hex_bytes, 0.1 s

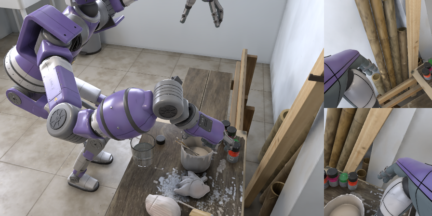R 123 555 542, 2 94 33, 97 6 -23, 96, tips 15 -12 123, 23 106 124, 6 106 125, -10 40 66. L 128 353 898, 0 100 0, -97 0 26, 96, tips 15 12 123, 21 -106 124, 4 -106 125, -13 -107 122. Camera 942, 0 63 78, 100 0 0

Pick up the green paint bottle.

9028C985C80376D782000800800800800800800800800800800800800800800800800800800000800800800800800800800800800800800800
